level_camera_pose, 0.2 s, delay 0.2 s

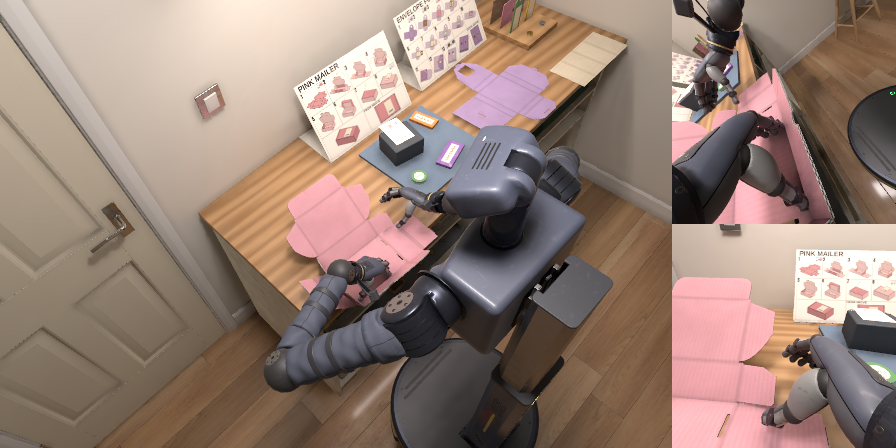R 41 1314 953, -65 75 -11, -43 -25 86, 84, tips 15 -3 124, 21 96 125, 4 96 126, -13 97 122, -27 96 107. L -26 1346 708, -1 100 0, -71 -1 -70, 96, tips 14 12 123, 21 -106 124, 5 -103 126, -13 -106 121, -28 -105 102. Base. Camera 2184, -9 82 57, 99 11 0
R510828488435575489457475586084t500500500i500500500m500500500r500500500l500500500 L494837427499600500429499430096t500500500i500500500m500500500r500500500l500500500 B500500500

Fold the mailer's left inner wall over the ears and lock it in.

R510828488435575489457475586085t499500500m500499500l499502500 L494836428499600499433499426096t501499500i500501500m500497499r501500500
